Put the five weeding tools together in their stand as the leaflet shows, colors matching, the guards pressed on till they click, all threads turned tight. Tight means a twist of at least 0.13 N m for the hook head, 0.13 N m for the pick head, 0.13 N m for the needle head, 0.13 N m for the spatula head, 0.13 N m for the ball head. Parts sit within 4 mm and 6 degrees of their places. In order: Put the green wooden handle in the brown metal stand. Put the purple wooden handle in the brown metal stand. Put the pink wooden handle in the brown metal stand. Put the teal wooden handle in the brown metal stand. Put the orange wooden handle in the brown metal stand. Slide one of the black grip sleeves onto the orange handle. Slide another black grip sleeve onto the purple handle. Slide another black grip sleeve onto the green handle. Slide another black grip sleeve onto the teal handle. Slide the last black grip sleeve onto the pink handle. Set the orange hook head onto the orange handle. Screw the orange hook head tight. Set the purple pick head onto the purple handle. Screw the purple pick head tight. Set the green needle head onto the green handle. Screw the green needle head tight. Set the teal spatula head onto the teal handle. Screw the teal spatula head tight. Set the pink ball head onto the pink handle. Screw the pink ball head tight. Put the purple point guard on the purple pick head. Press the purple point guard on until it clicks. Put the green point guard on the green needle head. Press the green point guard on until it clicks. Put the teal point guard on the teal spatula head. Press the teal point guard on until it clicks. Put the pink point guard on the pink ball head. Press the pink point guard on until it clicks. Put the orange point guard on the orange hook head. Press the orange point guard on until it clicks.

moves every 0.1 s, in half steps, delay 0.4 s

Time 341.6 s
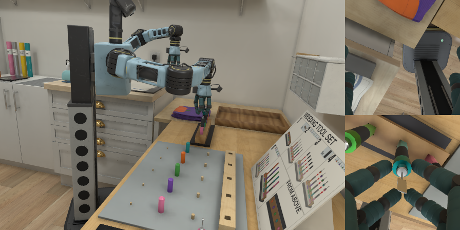C517 R539580532500600500531500405021t518481630i519518631m481510628r481490628e506532464 L503541628500600500520500402112t519566631i519434631m481434631r481566631e444500675

R521500495500342500500
R522500501500342500500
R521498505500342500500
R520498510500342500500
R516498512500350500500t501504500i500496500m500496500r500504500
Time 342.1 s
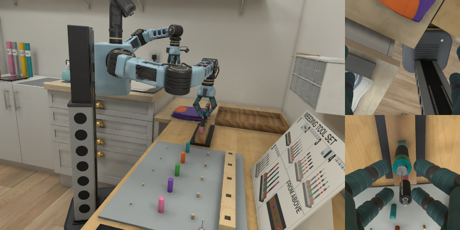C517 R542580529500600500598500479024t518480631i519520631m481518630r481481630e505532462 L503541628500600500520500402112t519566631i519434631m481434631r481566631e444500675

R510498510500394500500
Ri500496500m500496500r500504500
R502500501501480498500t500504500i500496500m500497500r500503500
R498500499501504498500t500502500i500496499m500496499r500504499
R493500493500546500500t500505498i500491497m500492497r500508497e496494492
